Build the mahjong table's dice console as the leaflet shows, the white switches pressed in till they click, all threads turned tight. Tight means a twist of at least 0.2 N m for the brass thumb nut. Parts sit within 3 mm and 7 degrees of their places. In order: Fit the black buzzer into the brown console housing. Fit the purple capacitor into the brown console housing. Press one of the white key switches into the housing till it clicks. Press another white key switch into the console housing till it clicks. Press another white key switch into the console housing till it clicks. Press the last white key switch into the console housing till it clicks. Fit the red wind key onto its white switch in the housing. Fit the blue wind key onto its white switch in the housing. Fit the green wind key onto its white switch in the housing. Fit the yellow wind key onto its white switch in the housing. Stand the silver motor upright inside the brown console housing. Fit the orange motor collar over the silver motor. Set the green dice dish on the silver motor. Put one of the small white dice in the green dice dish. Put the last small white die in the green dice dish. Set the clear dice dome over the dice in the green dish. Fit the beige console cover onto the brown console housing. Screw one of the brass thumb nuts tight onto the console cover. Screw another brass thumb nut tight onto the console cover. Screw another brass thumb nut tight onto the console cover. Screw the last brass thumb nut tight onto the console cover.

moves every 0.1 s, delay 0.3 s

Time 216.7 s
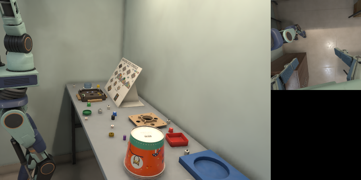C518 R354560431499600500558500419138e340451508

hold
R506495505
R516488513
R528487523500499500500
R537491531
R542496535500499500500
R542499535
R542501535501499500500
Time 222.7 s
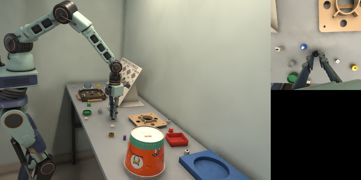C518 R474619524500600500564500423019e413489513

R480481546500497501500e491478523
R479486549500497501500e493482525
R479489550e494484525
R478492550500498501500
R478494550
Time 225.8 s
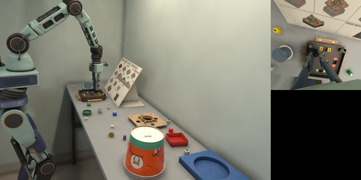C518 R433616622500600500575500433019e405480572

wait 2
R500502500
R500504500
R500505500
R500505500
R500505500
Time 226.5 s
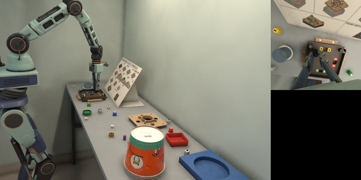C518 R433617622500600500574500433019e405481573

R500505500
R500505500
R500506500
R500506500
R500505500
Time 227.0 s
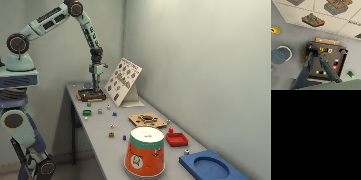C518 R433620622500600500574500433019e406482574

R500504500
hold
hold
R500500500
hold
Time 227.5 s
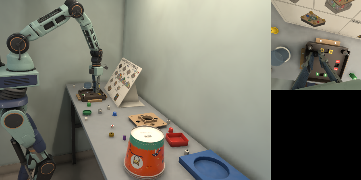C518 R433622622500600500575500433019e406484575

hold
hold
R500500500500500500510
R500500500500500500507
hold
hold
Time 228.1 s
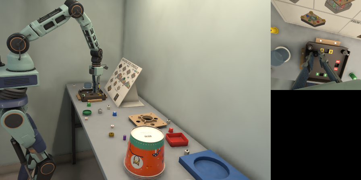C518 R433622622500600500574500433022e406484575

R501495500
R501481499
R504472490
R510474473
R515482459500500501503
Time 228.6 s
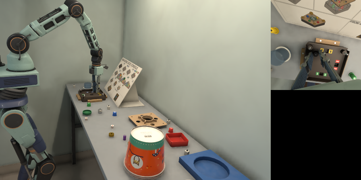C518 R433616622500600500575500433026e405481573

R518488452
R519492450
R519494450
R519495450
R519496450
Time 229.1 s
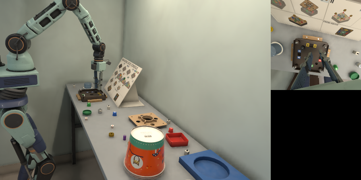C518 R442608599500600500575500433029e404473557

R519497449e501499467
R519497449
R519498449
R519499450
R520499449
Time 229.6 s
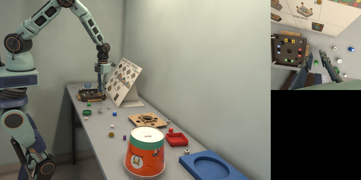C518 R453606571499600500575500433029e405472539

R520499449500499499500
R519500449
R519500449
R519500450e501511473
R519501450e501513473
